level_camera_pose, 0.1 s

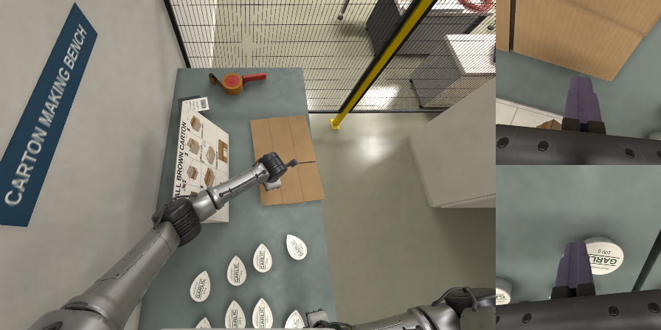R 214 802 -237, 4 100 -3, 22 -4 -98, 0. L 80 795 236, 0 100 0, 29 0 -96, 0. Base. Head 0 69. Camera 1758, 0 93 36, 100 0 0
R553700191504600497522496402000 L520699309500600500529500404000 B500500500 E500500

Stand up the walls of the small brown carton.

R553700189500600500526500403000 L520699310500600500526500403000
